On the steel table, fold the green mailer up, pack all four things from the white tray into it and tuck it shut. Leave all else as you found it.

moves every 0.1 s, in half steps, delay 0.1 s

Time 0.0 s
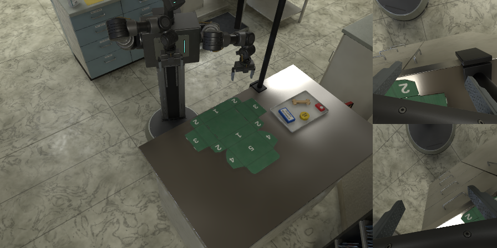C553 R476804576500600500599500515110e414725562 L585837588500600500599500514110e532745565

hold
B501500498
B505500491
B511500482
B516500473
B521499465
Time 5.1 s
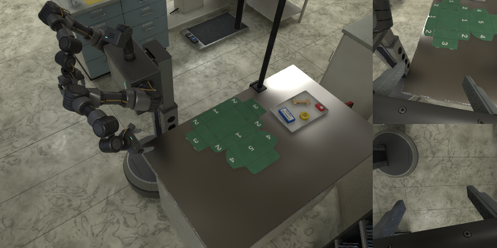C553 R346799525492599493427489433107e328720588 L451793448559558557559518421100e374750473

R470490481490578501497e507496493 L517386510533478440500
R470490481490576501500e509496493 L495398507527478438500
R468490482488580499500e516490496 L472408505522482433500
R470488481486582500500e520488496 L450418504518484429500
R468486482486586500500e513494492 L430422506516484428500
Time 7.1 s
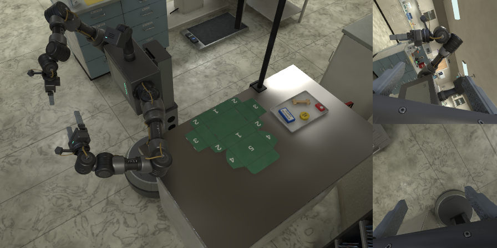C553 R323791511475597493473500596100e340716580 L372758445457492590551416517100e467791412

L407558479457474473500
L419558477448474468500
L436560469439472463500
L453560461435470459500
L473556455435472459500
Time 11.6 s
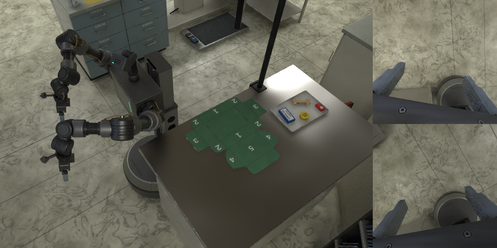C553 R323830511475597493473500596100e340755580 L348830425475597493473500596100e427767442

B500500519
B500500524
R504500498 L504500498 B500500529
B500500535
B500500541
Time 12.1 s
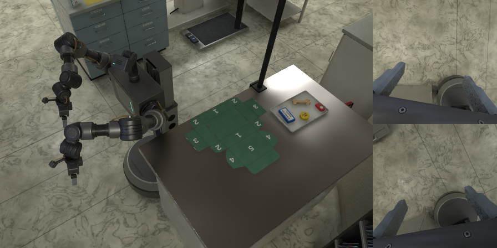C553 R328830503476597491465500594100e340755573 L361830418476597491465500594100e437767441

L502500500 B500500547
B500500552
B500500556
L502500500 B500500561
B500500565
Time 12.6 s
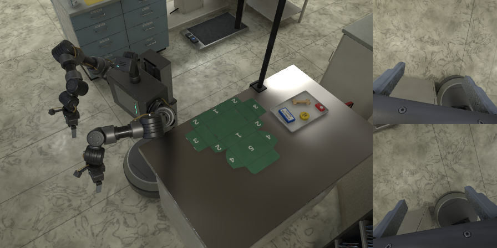C553 R343830484478597487448500586100e341755557 L390830407478597487448500586100e460767444

B500500569
R502500500 B500500572
B500500577
L502500500500498500500 B500500579
B501500581
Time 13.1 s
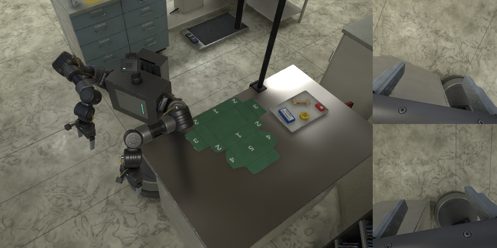C553 R369830464482597481428500569100e348755534 L435830402482597481428500569100e491767456

B501500584
B500500585
R500500500 L500498502 B500500588
R502498502 B500500589
B500500587
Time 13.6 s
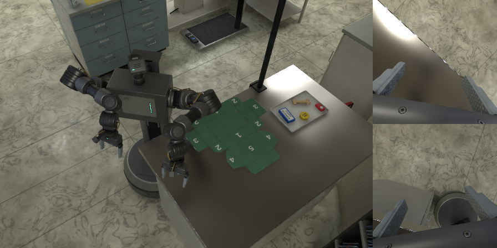C553 R405830449489597477410500544100e363755509 L487830411489597477410500543100e524767479

B500500589
B500500587
B500500586
B500500586
B500500585
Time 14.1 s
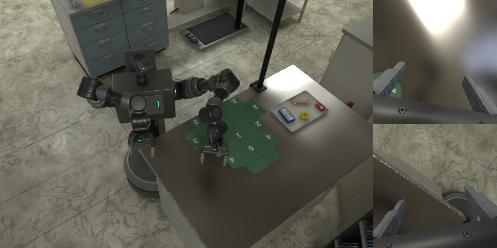C553 R445830447497597474401500513100e386755491 L535830437497597474401500512100e548767513

B500500582
L498500500 B500500579
B500500575
B500500572
B500500569
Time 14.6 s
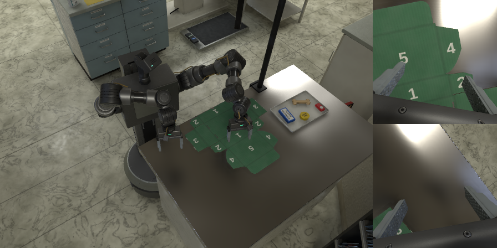C553 R480830456504597474401500484100e411755481 L569830472504597474402500483100e560767549

R498500500 B501500566
B501500560
R498500498 B500500555
L498500498 B499500550
B500500545
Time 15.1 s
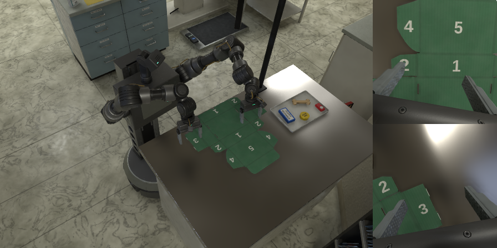C553 R505830470510597476408500462100e433755478 L588830505510597476408500461100e561767580

L498498498 B500500540
B500500535
B500500529
R498500498 B500500523
L498500498 B500500517
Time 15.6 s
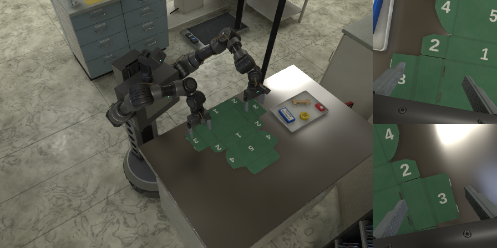C553 R517830480513597477413500450100e446755479 L595830526513597478414500449100e558767597

R496500498 L498500496500502500500 B500500511
R498500498
hold
hold
hold
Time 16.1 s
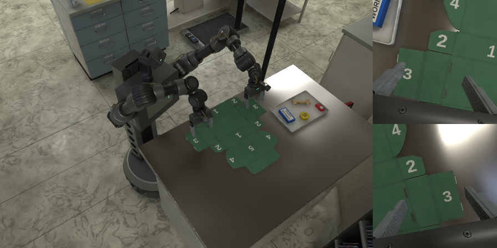C553 R519830482514597478415500447100e449755479 L596830530514597478415500447100e557767602

hold
R507534505500498500500 L503534508500498500500
R513570509 L508570513
R518590512500496500500 L514592516500496500500e547556527
R520590512 L514590518e545558525
R515578510500496500500 L510578517500498500500
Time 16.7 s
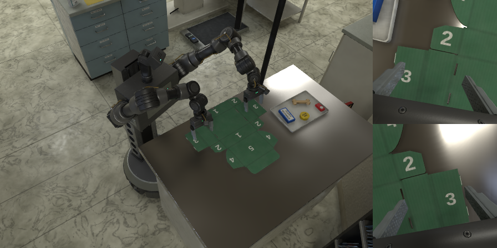C553 R521842483514597478416500446100e454760476 L597842532514597478416500446100e563773605

R507566507 L503564512500498500500
R502548504 L500548504
R500536500 L500536500
R500518498 L500522500
R500518498 Le510516501
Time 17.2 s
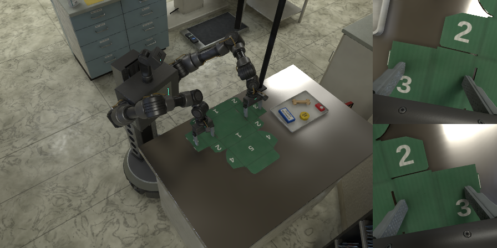C553 R523856485515596478417500445100e461767473 L598855535515596478417500445099e569782608

hold
hold
hold
R500516482502498502500 L497522488504498502500
R500516462502496502500 L493520475504496502500
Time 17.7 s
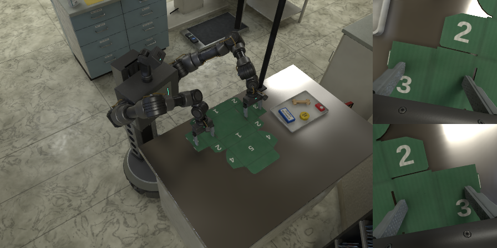C553 R523856485515596477417500445100e461767473 L598855535515596477417500445099e570783609

R501516439502494502500 L487520461502494502500
R503516423502492502500e482506466 L486522449502492502500
R504516415500490500500 L487522441502490502500
R506516413500490500500 L487522437502490500500
R508516411500490500500 L485522437502490500500
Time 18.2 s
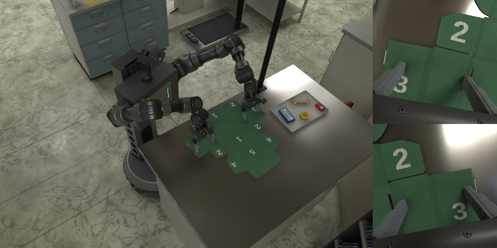C553 R523856472516597479420500439100e457768467 L595855527516596479420500439099e569782601

R507516403500490500500 L484522431502488500500
R505506491500500500500 L505506491500500500500
hold
L506506497500500500500
hold
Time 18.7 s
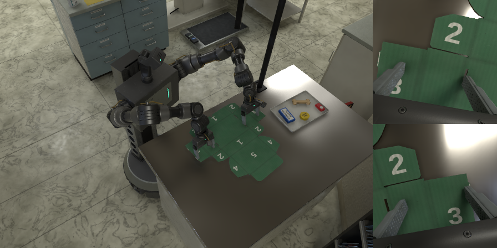C553 R523856465516597480422500438100e455769463 L594855521516597479422499438100e568782596

R502506504 L502506502
hold
R505502505502500502500 L505502505
R507494507 L507496509502500500500
R514492518 L514492520502502500500
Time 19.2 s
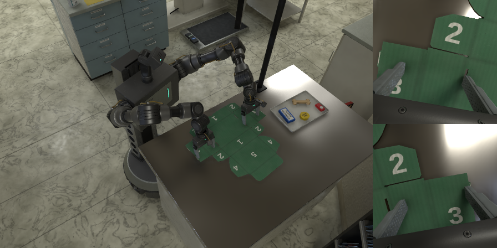C553 R524856466516597480422500438100e455769463 L594855522516596479422500438100e568782596

R522492532 L522492532
R518502530 L522500530
R510510517 L512510517
R502514504 L504514504
R500510496 L500510496
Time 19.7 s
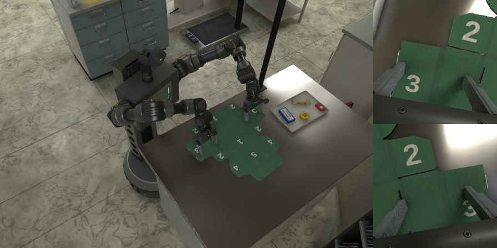C553 R528856471515597480422500438100e459770467 L598855528516597479421500438100e569782600

R499508488 L497510490502498500500
R499508476 L494510483
R500508462500498500500 L491510473502496500500
R498510450500494500500 L488510463502494500500
R500510446502494500500 L487510459502494500500
